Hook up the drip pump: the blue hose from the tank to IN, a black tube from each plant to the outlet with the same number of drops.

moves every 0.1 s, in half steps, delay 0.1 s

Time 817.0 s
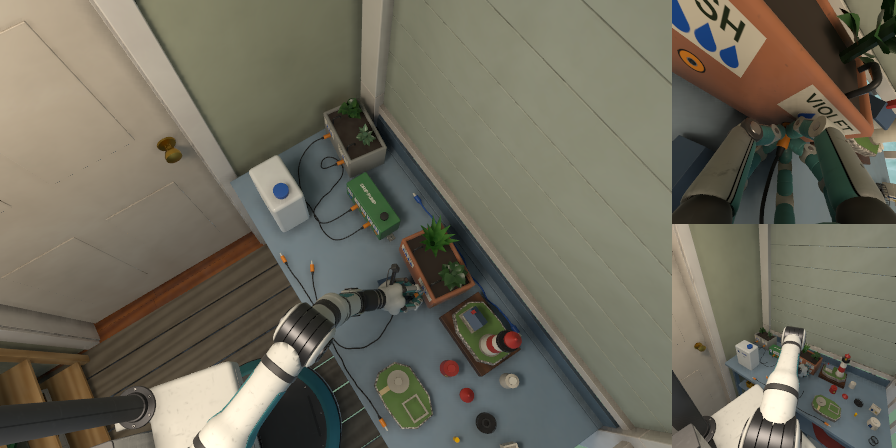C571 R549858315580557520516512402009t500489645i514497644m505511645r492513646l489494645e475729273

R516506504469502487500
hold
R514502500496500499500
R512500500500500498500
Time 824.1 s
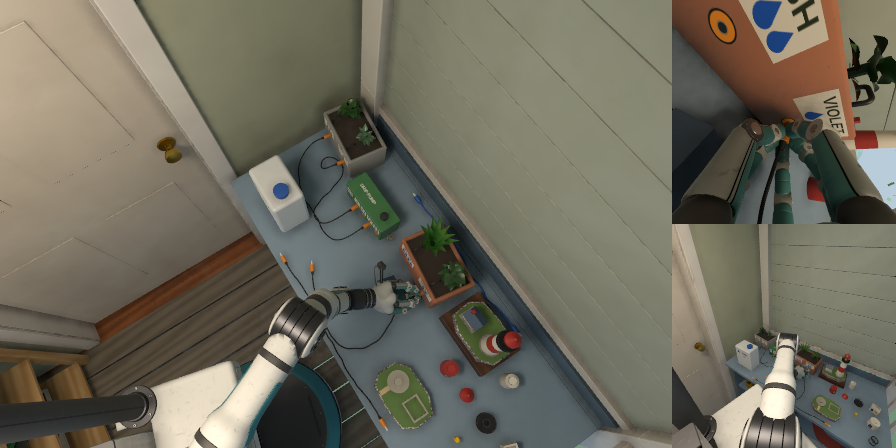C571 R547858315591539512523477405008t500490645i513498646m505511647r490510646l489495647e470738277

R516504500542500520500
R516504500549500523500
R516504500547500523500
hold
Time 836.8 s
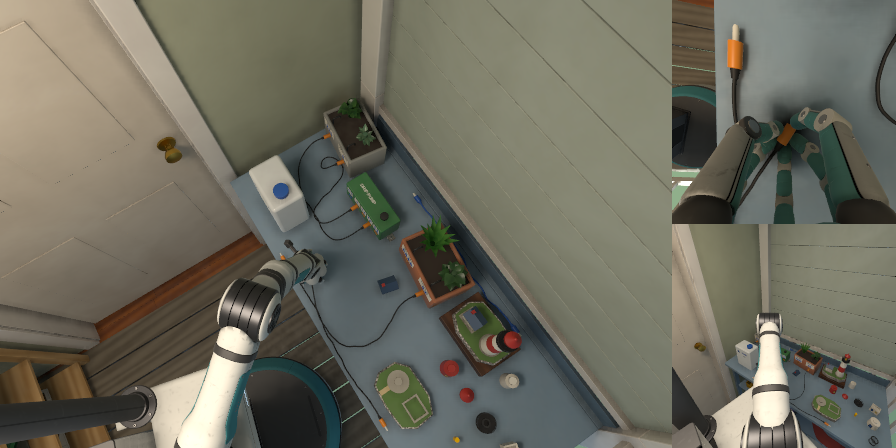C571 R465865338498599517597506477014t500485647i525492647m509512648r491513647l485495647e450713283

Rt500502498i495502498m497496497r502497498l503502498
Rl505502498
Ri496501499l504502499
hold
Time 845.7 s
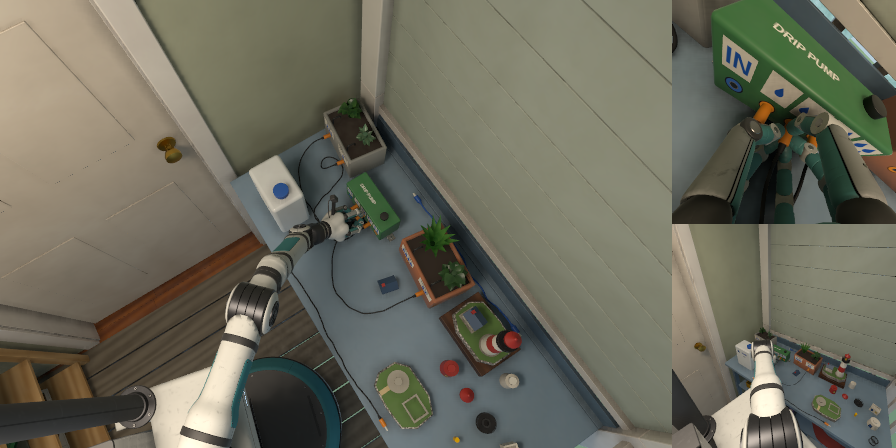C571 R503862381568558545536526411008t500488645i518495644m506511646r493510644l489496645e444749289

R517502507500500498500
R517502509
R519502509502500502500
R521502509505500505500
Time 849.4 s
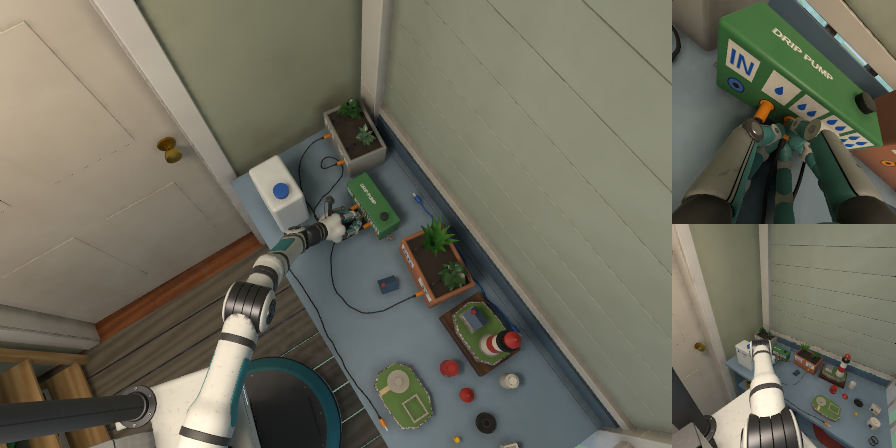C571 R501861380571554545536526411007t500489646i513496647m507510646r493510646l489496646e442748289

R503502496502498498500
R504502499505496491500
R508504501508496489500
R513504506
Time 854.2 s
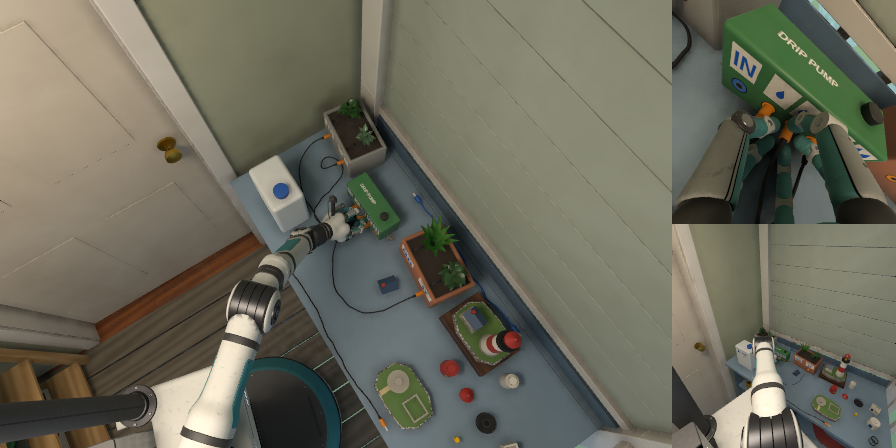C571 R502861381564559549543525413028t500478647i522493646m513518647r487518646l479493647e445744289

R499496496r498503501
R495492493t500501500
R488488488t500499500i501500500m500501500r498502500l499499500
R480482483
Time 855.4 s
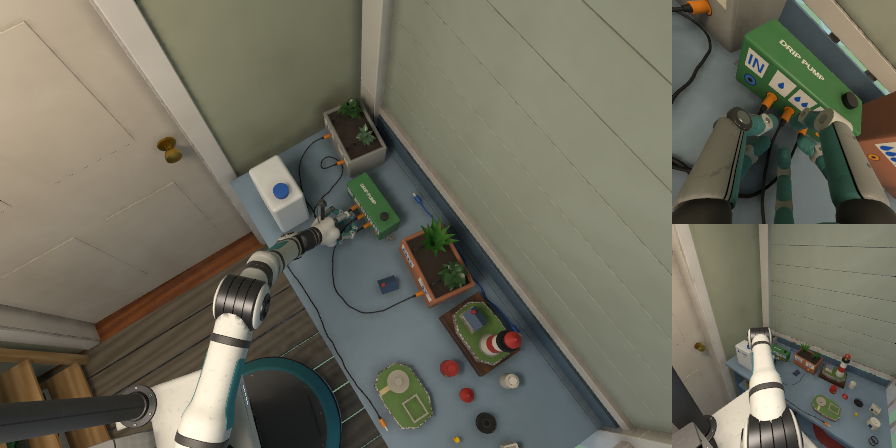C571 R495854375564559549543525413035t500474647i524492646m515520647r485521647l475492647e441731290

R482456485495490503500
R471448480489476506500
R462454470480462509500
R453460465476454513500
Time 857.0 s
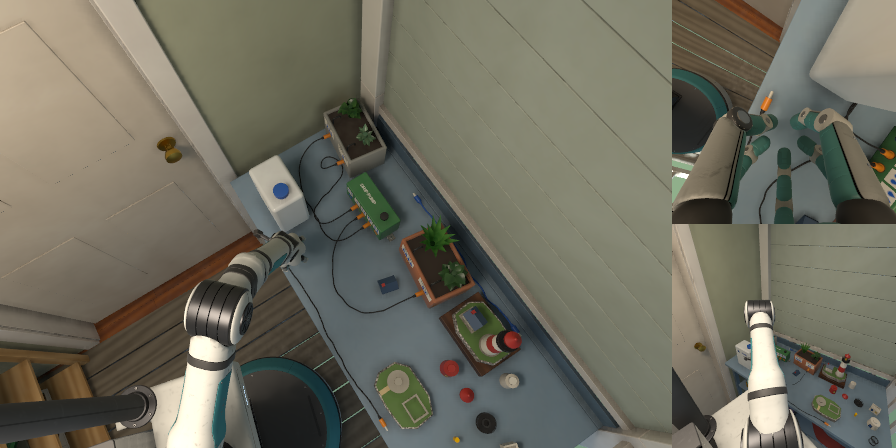C571 R448846348493598520599504515035t500474647i524492646m515520647r485521647l475492647e440699280

R489532492492490501500
R497520495
hold
hold
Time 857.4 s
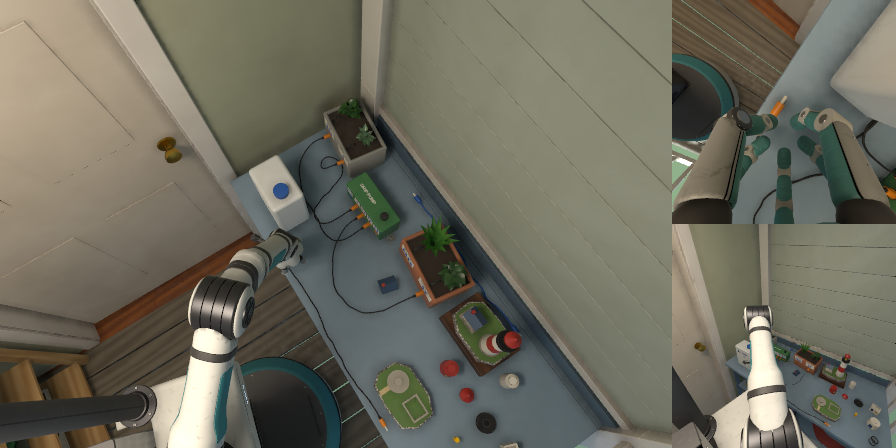C571 R446852346491599514597505523035t500474647i524492646m515520647r485521647l475492647e439704283

hold
R482522495502498500500
R469546493
R475550494
R490538499
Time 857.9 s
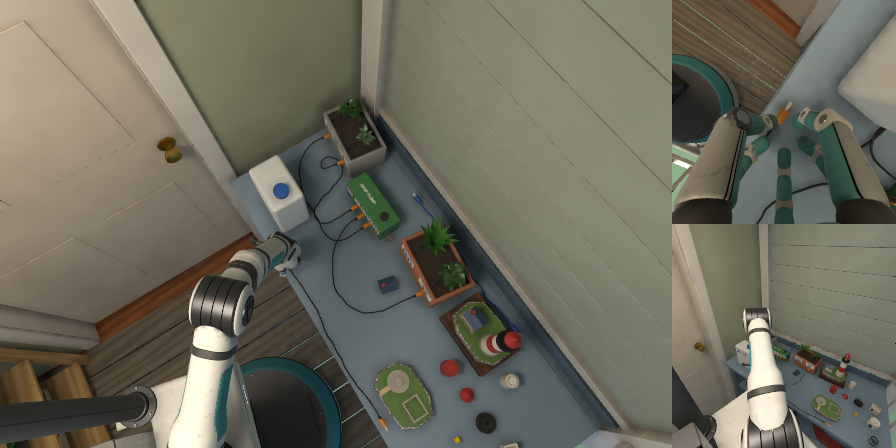C571 R442859346491599514597506524035t500474647i524492646m515520647r485521647l475492647e437710286

R498526498
R501516496
R500510498
R500506498
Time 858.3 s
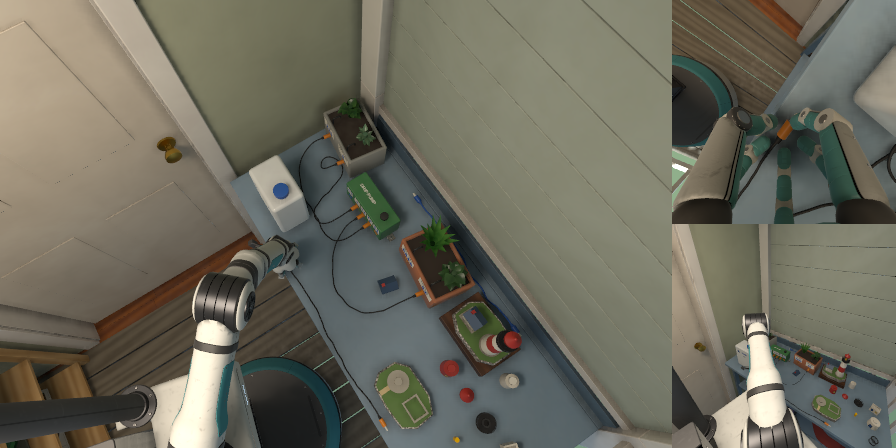C571 R442864346491599514597505524035t500474647i524492646m515520647r485521647l475492647e438714287

R500504498
R499504496
R499504496
R499506496
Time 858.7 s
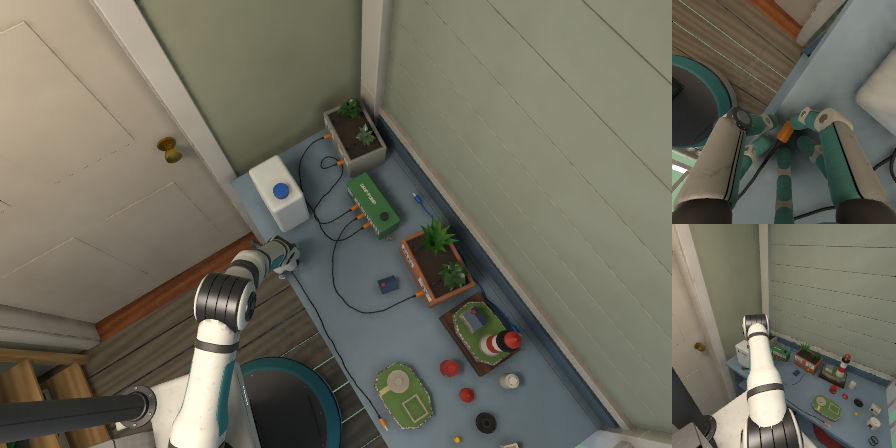C571 R442865346491598515597505524035t500474647i525492646m515520647r485521647l476492647e438715287

hold
Ri499500500
Ri498500500r499500500
hold
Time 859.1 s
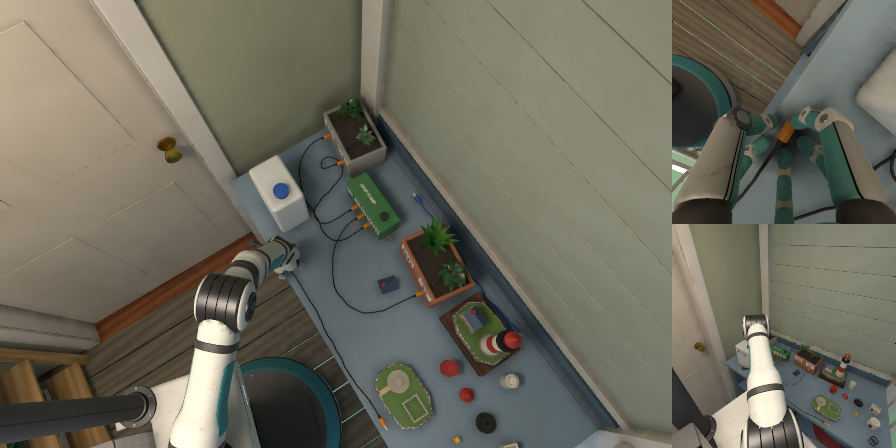C571 R442865346491598515597505524035t500474647i525492646m515520647r485521646l476492646e438715287

Rt500502500i500500501m499498500r500499500l501501500
Rt500505500i501500500m497496500r502496500l504502500
hold
Rt500505500m497496500r502497501l504501501
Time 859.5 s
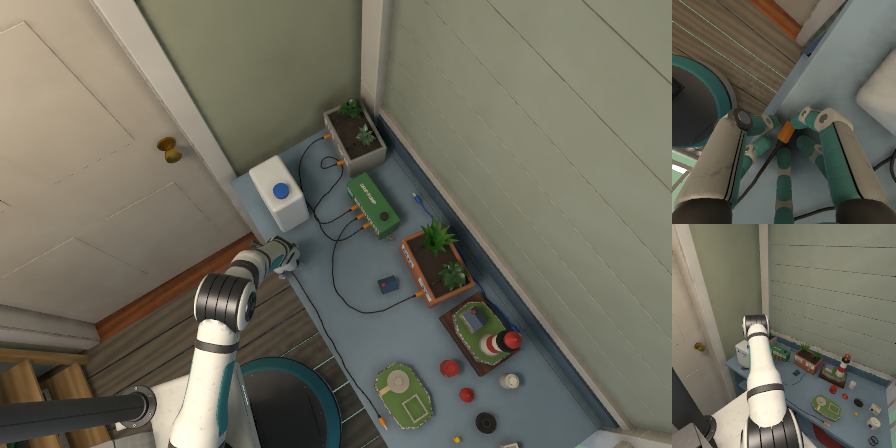C571 R442865346491598515597505524030t500477647i526492647m514518647r486519646l478493646e438715287

Rt500505500i499500500m497496500r502497501l504501501
Rt500505500i499500500m497496500r502497501l504501501
Rt500505500m497495500r503496500l504502500
Rt500505500m496495500r503496500l505502500
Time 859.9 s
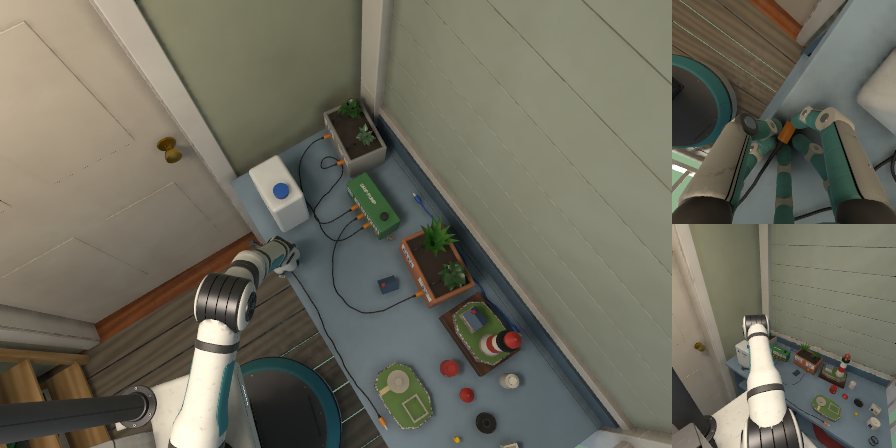C571 R442865346491599515597505524021t500482647i527492647m511515647r489516647l483494647e438715287

Rt500505500m496495500r503496500l505502500
Rt500501500m496495499r503496500
Rt500502499i497501499m498497498r501498499l502501499
Rt500503498i496501498m497496496r501498498l502501498
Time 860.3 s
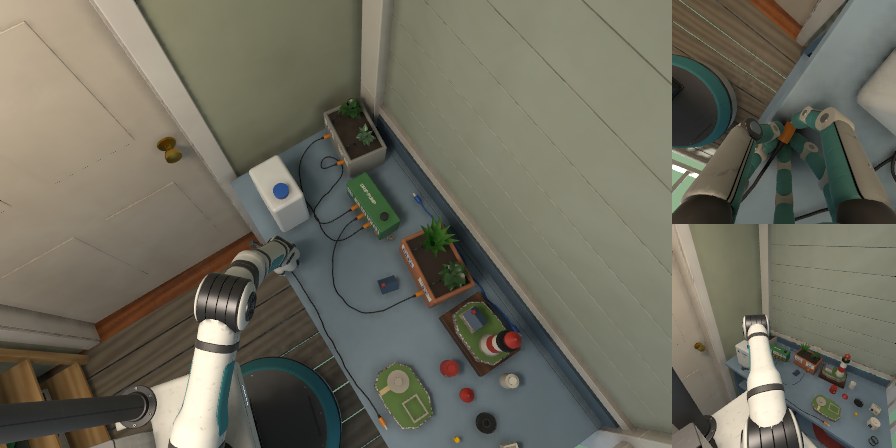C571 R442865346491598515597505524012t500486647i527492647m508511648r492512647l487495647e438715287

Rm497497497
R499502496
Ri497501499m498496498
hold
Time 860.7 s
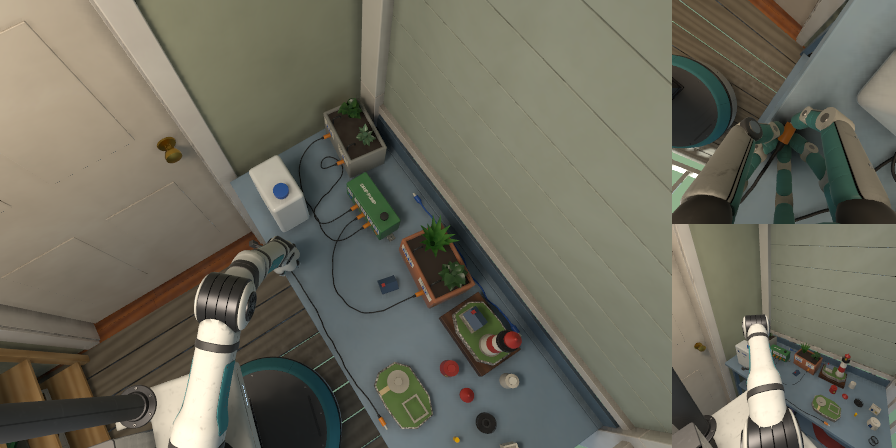C571 R442866346491598515597505524012t500486647i526492646m508511647r492512646l487496646e438715287

hold
R499496496t500507497i491502497m494491495r504493496l508503496
R499490496t500513492i482505492m489484488r509486490l517505490
R499482496t500516490i478507489m486480484r512482487l521507486
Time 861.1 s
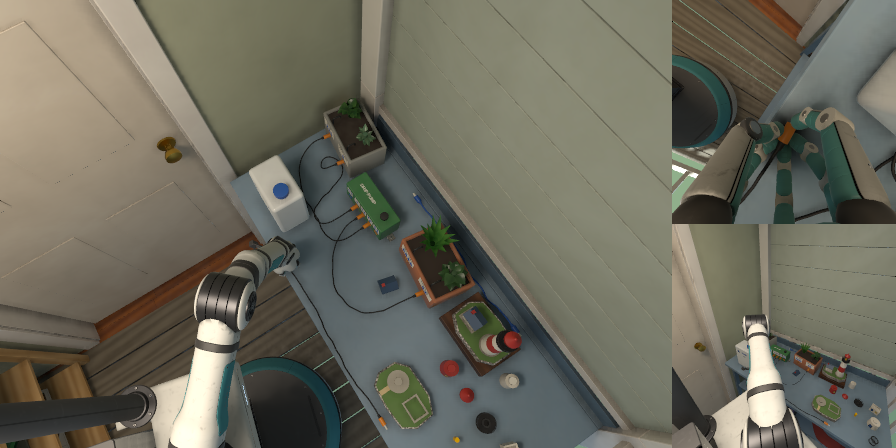C571 R442865346491598515597505524010t500487647i524492646m508511647r492511645l488496646e438714287

R501478496t500513492i484505492m489483487r509487490l516506489
R500476498t500513492i489504495
R498474498m488483487r508488491l515505490
R498472498
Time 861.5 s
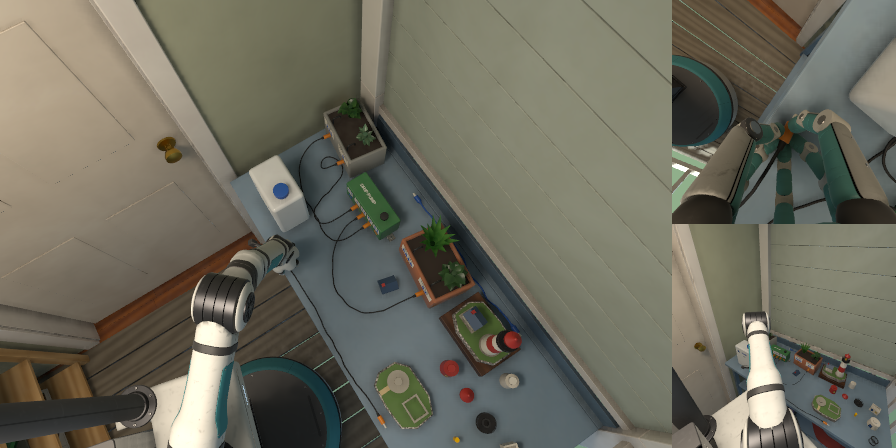C571 R442860346491599515597505524009t500487646i521493645m508510647r493510644l489496645e438710286

R500470498
R500480498
hold
hold
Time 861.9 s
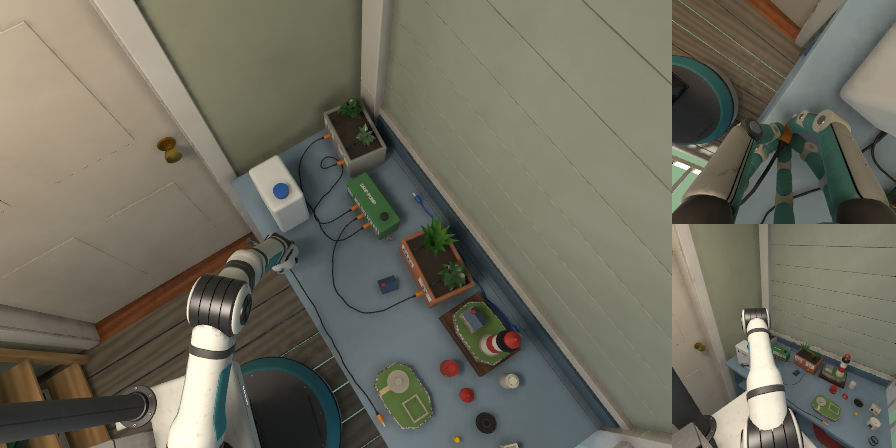C571 R442856346491599515597505524009t500487646i521493645m508510647r493510644l489496645e437707285

hold
R502474498502500500500
R508448501506502503500m487483486r507488492l514506491
R512426504509504505500
R514414504511504506500
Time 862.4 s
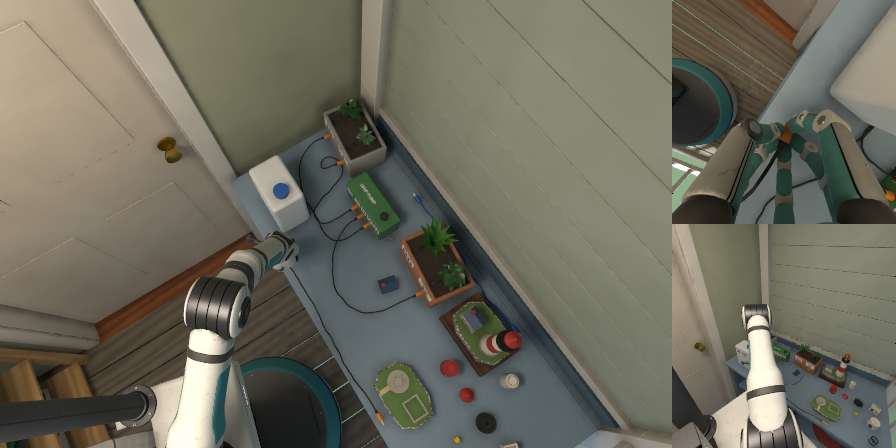C571 R443849346490598518597506523009t500487646i521493645m508510647r493510645l489496645e438703283

R515404506511504506500
R517404507511506508500
R519404511511506508500t500515491m487481485r507487491l516506490
R522404513509506505500t500514492i490504495m487482486r507488492l514505491
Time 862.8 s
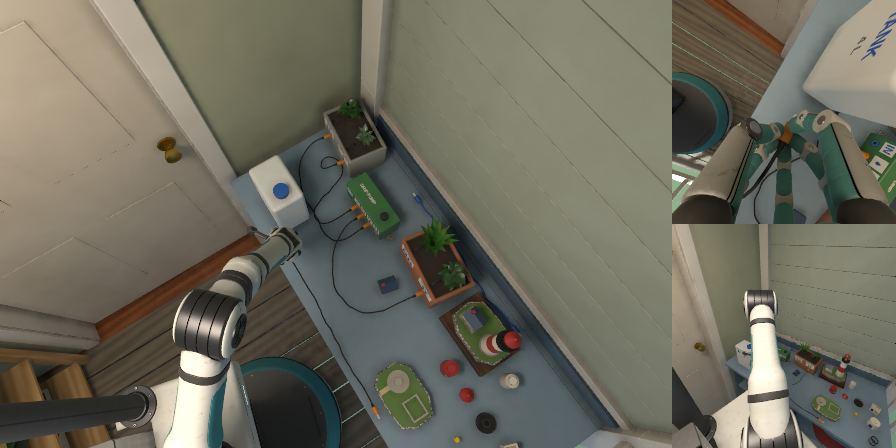C571 R447826349485595528598510519009t500487646i521493645m508510647r493510645l489496645e440686271

R524404516506508503500
R526402518504512503500t500514491
R527404522502512500500
R529408524502512500500
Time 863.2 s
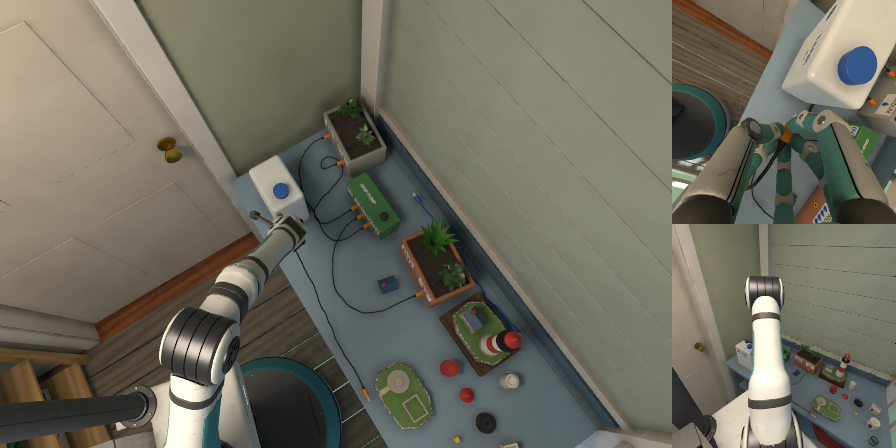C571 R453805354486594532599511512009t500487646i521493645m508510647r493510645l489496645e440676263

R529410524502512500500
R529408524502512500500
R533410525502512500500
R541420524502514500500
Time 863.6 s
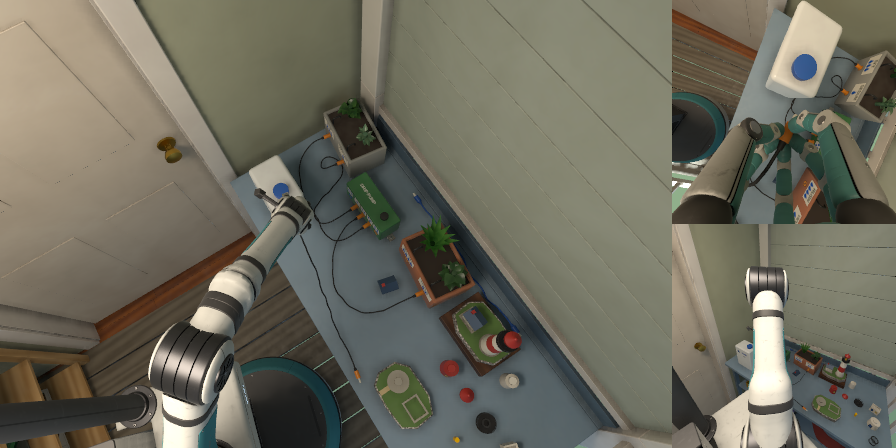C571 R459788359488593534599511504009t500487646i521493645m508510647r493510645l489496645e439672258

R554464520502518500500
R563514513504522501500
R560556503506526501500t500515491i489505495m486481484r507487492l515507490
R549576495506528501500
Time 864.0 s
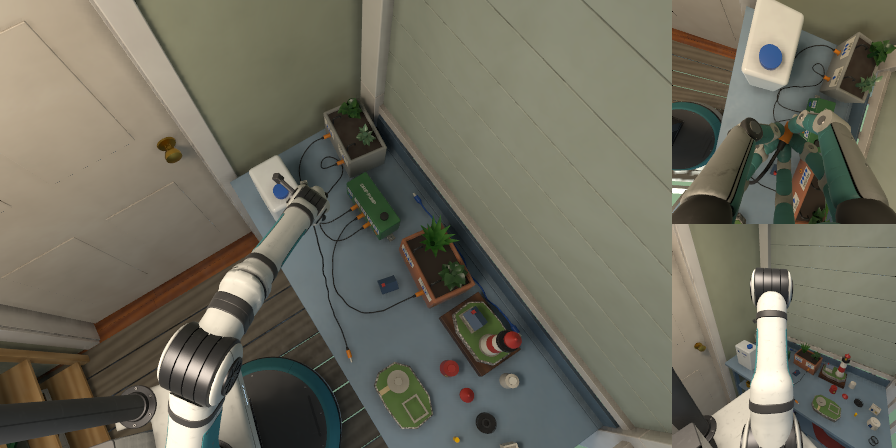C571 R472784363493592538599512489009t500487646i521493645m508510647r493510645l489496645e443673258

R542588488506530499500t500517489i487505493m485479481r508485489l518507488
R540590488506530499500t500518488i485506492m483477479r510483487l520508486
R542588488506530499500t500519487i484506491m483476478r511482486l521508485
R540584490506530501500
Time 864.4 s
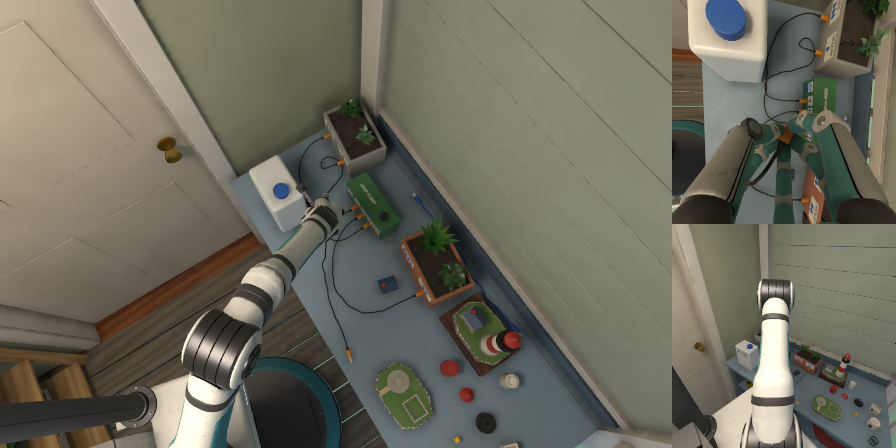C571 R482804362502591542594513468008t500488646i521494645m507510646r493509644l489497645e448680263

R528570490508528501500
R518558490510528501500
R516562488510536501500
R520580487510544499500t499514491i491504496m487481485r506489493l514506491
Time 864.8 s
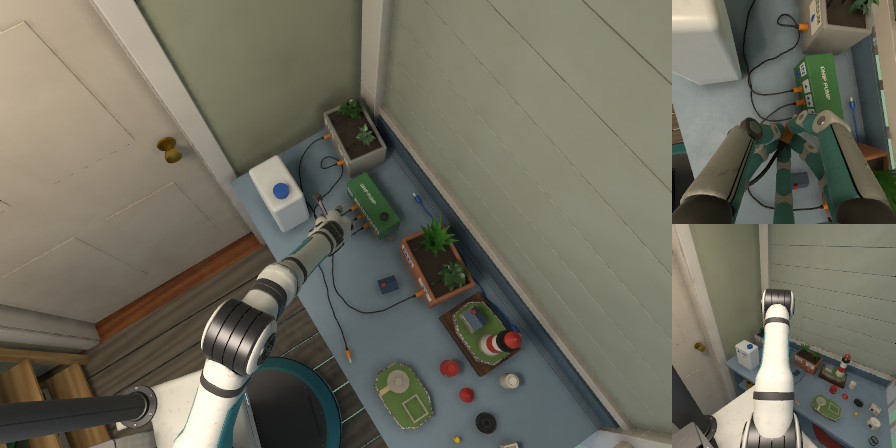C571 R489821360512588546582517445008t500488646i521494645m507510646r493509644l489497645e453690270

R528606488517554496500t499515490i490504495m486480483r507488492l515506490
R532622488521562493500t499517489i487505493m485478481r508486490l517507488
R528610488520556491500t499519487i485506492m483477479r510484488l520508486
R524586489514546486500t499520487i484506491m483476478r511483487l521508485
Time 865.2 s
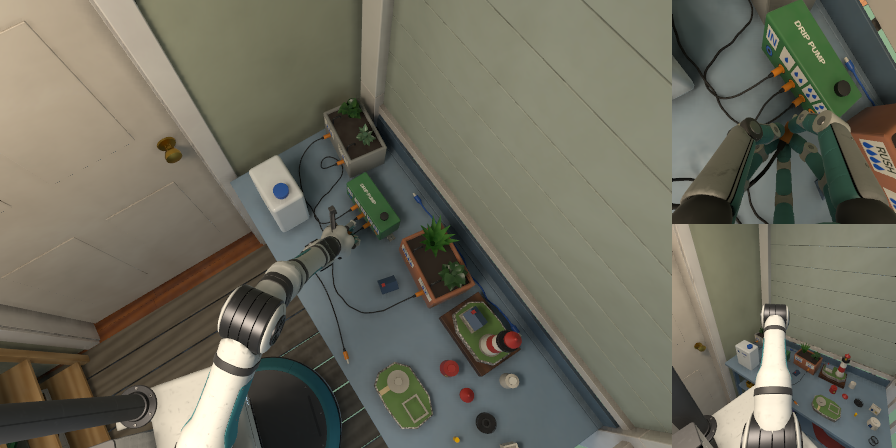C571 R497845359535581547554524419008t500488646i521494645m507510646r493509645l489497645e453707280

R519564495506536485500
R514550498500530486500t499519487m483476477
R514538502498524488500
R514532502499518492500
